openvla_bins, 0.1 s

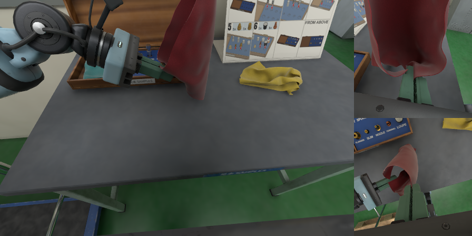R 57 -241 199, 2 58 81, 100 -2 -1, 2. L -21 -98 333, 88 21 43, 8 82 -57, 2. Base. Head -4 53. Camera 355, 0 -60 -80

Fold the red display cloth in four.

130 128 129 128 133 139 0 125 125 126 129 123 131 0 128 128 128 128 128
